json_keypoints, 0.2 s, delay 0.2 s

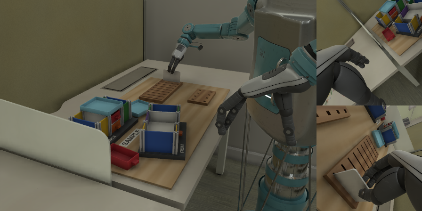R 323 -643 834, 32 -12 -94, 47 88 5, 12, tips 15 33 124, 24 60 125, 6 60 126. L 329 362 1021, -1 0 -100, -87 50 0, 96, tips 15 12 123, 21 -106 124, 4 -106 125. Base. Camera 561 808 1278, -11 -91 -40, -99 11 2
{"right": {"points": [284.4, -628.3, 946.8, 315.5, -656.8, 833.4, 330.6, -628.6, 835.0], "thumb": [14.8, 33.3, 124.1], "index": [24.0, 60.3, 125.5], "middle": [6.2, 60.3, 125.5]}, "left": {"points": [329.4, 361.8, 1141.1, 278.6, 390.9, 1021.4, 379.0, 332.8, 1020.8], "thumb": [15.2, 12.0, 123.1], "index": [21.2, -105.7, 124.2], "middle": [4.1, -106.2, 125.3]}, "base": [0.0, 0.0, 0.000]}

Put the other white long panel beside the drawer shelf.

{"right": {"points": [284.5, -628.0, 940.2, 315.5, -656.8, 826.7, 330.8, -628.3, 828.3], "thumb": [14.9, 33.3, 124.1], "middle": [6.2, 60.4, 125.5]}, "left": {"points": [329.2, 361.7, 1141.5, 278.5, 390.9, 1021.8, 378.8, 332.7, 1021.3]}}
